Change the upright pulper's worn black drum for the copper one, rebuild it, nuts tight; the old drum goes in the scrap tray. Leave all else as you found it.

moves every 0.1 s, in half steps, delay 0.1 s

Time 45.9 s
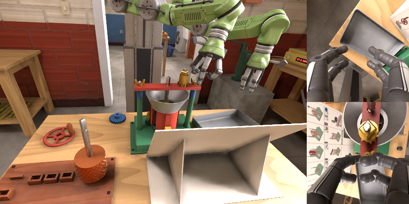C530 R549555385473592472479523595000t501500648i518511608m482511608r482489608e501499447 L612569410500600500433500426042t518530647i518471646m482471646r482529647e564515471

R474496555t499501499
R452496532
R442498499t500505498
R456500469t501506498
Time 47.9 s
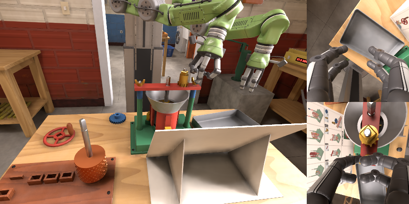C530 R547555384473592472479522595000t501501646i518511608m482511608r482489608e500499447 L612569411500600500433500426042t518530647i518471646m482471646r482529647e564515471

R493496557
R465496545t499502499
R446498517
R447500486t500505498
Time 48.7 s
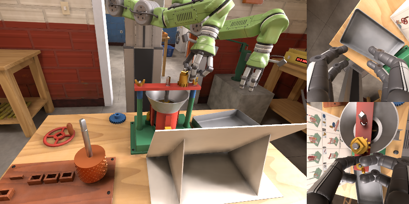C530 R541554386474592472479523595000t500505645i518511608m482511608r482489608e495504450 L612569411500600500433500426042t518530647i518471646m482471646r482529647e564514471

R548496513t500495502
R532496542t499496501
R504496559
R477496551
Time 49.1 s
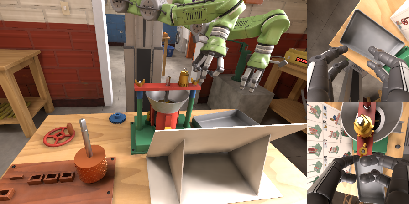C530 R550554389473592472479523595000t500497648i518511608m482511608r482489608e501499448 L613569411500600500433500426042t518530647i518471646m482471646r482529647e564515471

R457498527
R455500502t500501500
R466500485t500501500
R484494485
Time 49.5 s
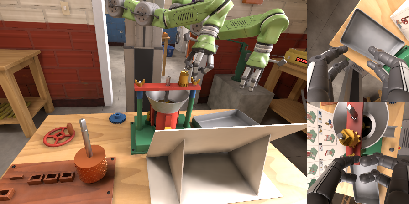C530 R542554393474592472479523595000t500499647i518511608m482511608r482489608e495505454 L612569411500600500433500426042t518530647i518471646m482471646r482529647e564514471

R498488500
R505472511
R500452510
R492442502
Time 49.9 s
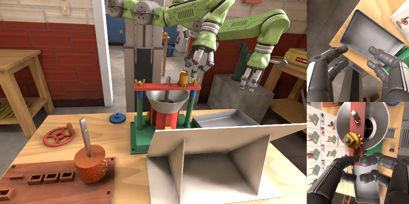C530 R542550393474592472479523595000t500500647i518511608m482511608r482489608e494504453 L613569411500600500433500426042t518530647i518471646m482471646r482529647e564515471

R484448493
R472458484
R459470473
R438478463
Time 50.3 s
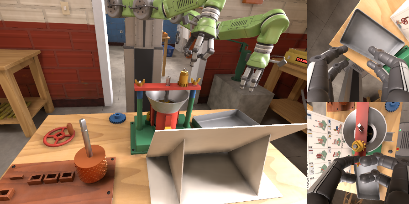C530 R538540390474592472479523595000t500500647i518511608m482511608r482489608e493499452 L612569411500600500433500426042t518530647i518471646m482471646r482529647e564515471

R417486462
R401494466
R395504473e439514504 Le501502498
R395512480
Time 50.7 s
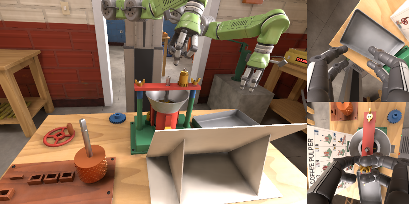C530 R520538382474593472479523595000t500500647i518511608m482511608r482489608e484501451 L612569411500600500433500426042t518530647i518471646m482471646r482529647e564515471

R398514485
R407514487
R421510488
R445508492
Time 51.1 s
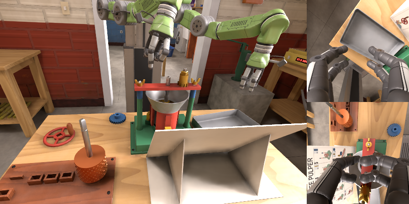C530 R500541378474592472479523595000t500500647i518511608m482511608r482489608e471505453 L612569411500600500433500426042t518530647i518471646m482471646r482529647e564515471

R473504498
hold
hold
hold
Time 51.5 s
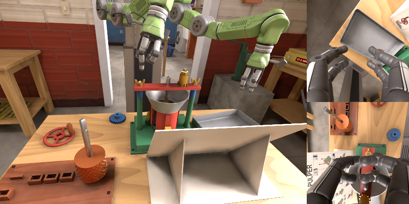C530 R494542377474592472479523595000t500500647i518511608m482511608r482489608e467507454 L612569411500600500433500426042t518530647i518471646m482471646r482529647e564515471

R499516502
R499536502
R497546503
R499548502
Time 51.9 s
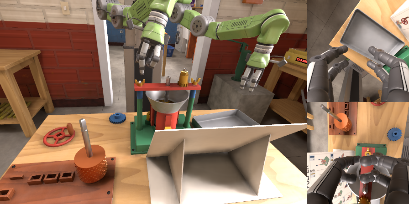C530 R495547377474592472479523595000t500500647i518511608m482511608r482489608e467509455 L612569411500600500433500426042t518530647i518471646m482471646r482529647e564515471

R499542502
R499532502
R506516509
R514504517
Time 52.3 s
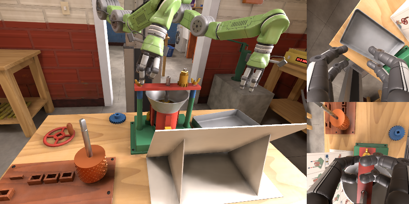C530 R495555378474592472479523595000t500500647i518511608m482511608r482489608e466514456 L612569411500600500433500426042t518530647i518471646m482471646r482529647e564515471

R513498530
R503498538
R481498541
R461498534t500504498
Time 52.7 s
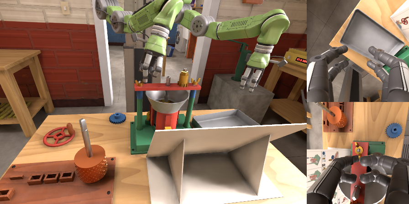C530 R497555384474592472479523595000t500497648i518511608m482511608r482489608e466515459 L612569411500600500433500426042t518530647i518471646m482471646r482529647e564515471

R448500508t501505498
R450500479t501505498
R473498455t501503499
R503500444
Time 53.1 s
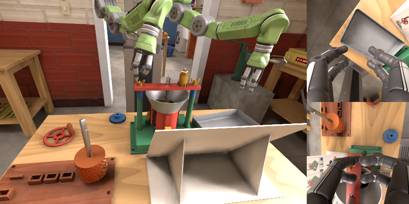C530 R488555384474592472479523595000t500504645i518511608m482511608r482489608e461517463 L612569411500600500433500426042t518530647i518471646m482471646r482529647e564515471

R534500461t500497502
R551500490
R545498524t499495502
R526496549t499496501
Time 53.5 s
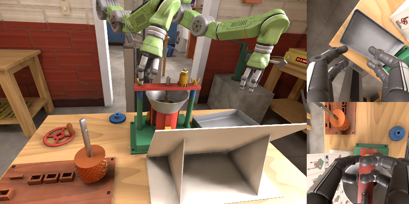C530 R495555377473592472479523595000t501501647i518511608m482511608r482489608e466514455 L612569410500600500433500426042t518530647i518471646m482471646r482529647e564515471

R493496557
R463496546
R448498514t500504499
R446500482
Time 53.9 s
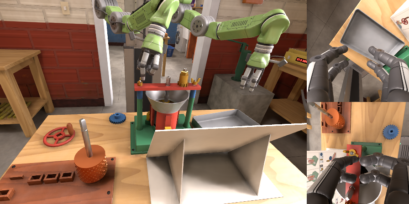C530 R494555387474592471479523595000t499496648i518511608m482511608r482489608e463516462 L613569411500600500433500426042t518530647i518471646m482471646r482529647e564515471

R467500456t501504499
R495500446t501501500
R527500457t501498501
R547500481
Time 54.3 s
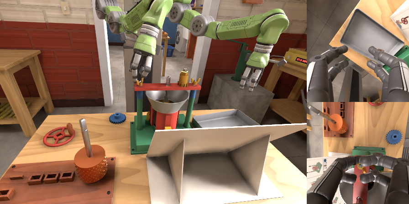C530 R489555378474592472479523595000t501504645i518511608m482511608r482489608e463516459 L612569411500600500433500426042t518530647i518471646m482471646r482529647e564515471

R547498516t499496501
R533496544t499496501
R503496557
R473496550t499501499
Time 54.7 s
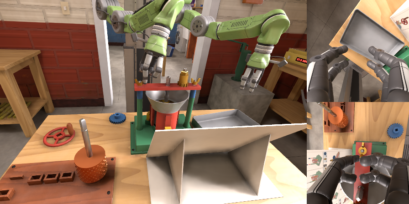C530 R498555382474592472479523595000t501497648i518511608m482511608r482489608e467515457 L612569411500600500433500426042t518530647i518471646m482471646r482529647e564515471

R450498524t499504498
R443500493
R461500464t500505499
R485500446t501502499
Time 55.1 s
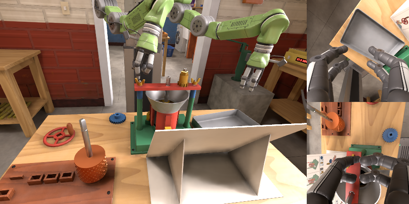C530 R489554385474592472479523595000t499501646i518511608m482511608r482489608e461517463 L612569411500600500433500426042t518530647i518471646m482471646r482529647e564515471

R518500453t501500500
R543500473
R551498506t500495503
R539496536t499494502
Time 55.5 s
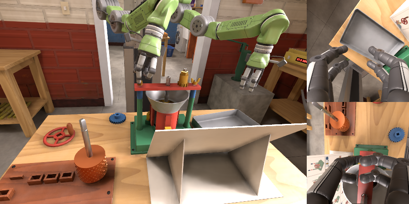C530 R494555377473592472479522595000t501504645i518511608m482511608r482489608e466514456 L612569411500600500433500426042t518530647i518471646m482471646r482529647e564515471

R511498555t498496501
R480498556
R456498533t499503499
R445498501t500504499
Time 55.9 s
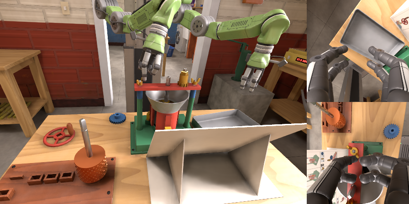C530 R495554386474592471479523595001t499494649i518511608m482511608r482489608e465516461 L613569411500600500433500426042t518530647i518471646m482471646r482529647e564515471

R456500469t500504499
R476502450t501504499
R508500449t501501499
R536498463
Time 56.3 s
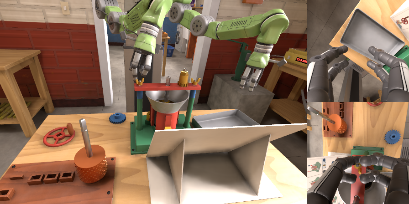C530 R488554380474592472479523595000t500503646i518511608m482511608r482489608e462516460 L612569411500600500433500426042t518530647i518471646m482471646r482529647e564515471

R549498497t500497501
R546498528t499496502
R521498553t499497501
R489496558
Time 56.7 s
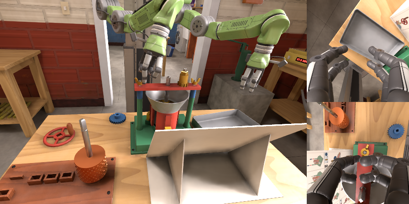C530 R498554380474592472479523595000t500498648i518511608m482511608r482489608e467514456 L612569411500600500433500426042t518530647i518471646m482471646r482529647e564515471

R466498539t500503499
R456498513
R461500491
R474500484
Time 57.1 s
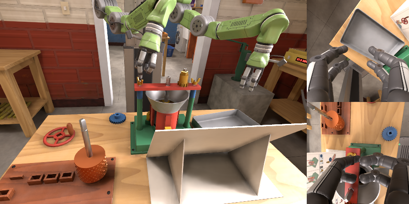C530 R491554387474592472479523595000t500500647i518511608m482511608r482489608e462516463 L612569411500600500433500426042t518530647i518471646m482471646r482529647e564515471

R490492494
R502484508502500500500
R502476510510502491500
R499474502520504481500
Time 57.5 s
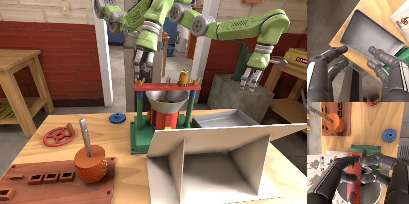C530 R490552386475593474479522595000t500500647i518511608m482511608r482489608e462516462 L612569411500600500433500426042t518530647i518471646m482471646r482529647e564515471

R500478490525504476500
R504484481525502474500
R505486476525504474500
R506488480523504476500
